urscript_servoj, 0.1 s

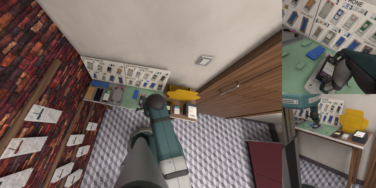R joints -97 81 101 -48 29, -28 510 25, -31 16 -94, 28 96 8, 30, tips 16 17 107, 16 78 108, 7 45 63. Torso joints 882. Base. Head 85 69. Camera -55 229 988, 3 36 -93, 100 -8 0
servoj([-1.6847, 1.4136, 1.7648, -0.8307, 0.5015])
rq_move(175)
set_thumb([0.016, 0.017, 0.107])
set_index([0.016, 0.078, 0.108])
set_middle([0.007, 0.045, 0.063])
set_torso([0.882])
set_base([0.000, 0.000, 0.0000])
set_head([1.4884, 1.1999])

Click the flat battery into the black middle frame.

servoj([-1.6838, 1.4136, 1.7657, -0.8315, 0.5010])
rq_move(216)
set_thumb([0.015, 0.019, 0.106])
set_index([0.016, 0.075, 0.107])
set_base([0.000, 0.000, -0.0005])
set_head([1.4864, 1.1999])
